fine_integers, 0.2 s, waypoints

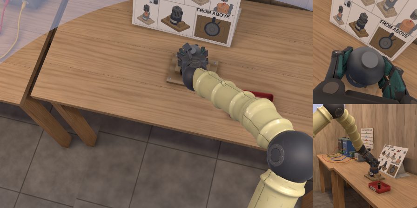R 792 246 136, 60 40 -69, 55 -84 0, 67. Camera 148 -124 1507, 28 26 -92, 52 -85 -8
79169,24630,13588,-25834,-7725,-11041,6743

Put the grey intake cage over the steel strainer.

79120,24651,12561,-25820,-7726,-11050,5817
